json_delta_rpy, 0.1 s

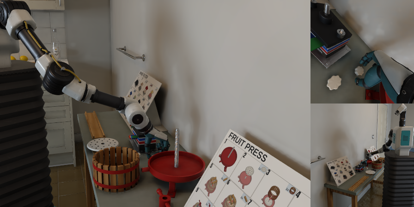R 347 -637 33, 0 0 -100, 96 -26 0, 48, tips 15 15 124, 24 78 125, 6 78 125, -10 40 66, -21 39 59. Base. Camera -539 -1436 596, 71 65 -27, 68 -74 1

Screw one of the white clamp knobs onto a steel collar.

{"arm": {"position": {"x": 0.2, "y": 0.8, "z": -2.4}}}
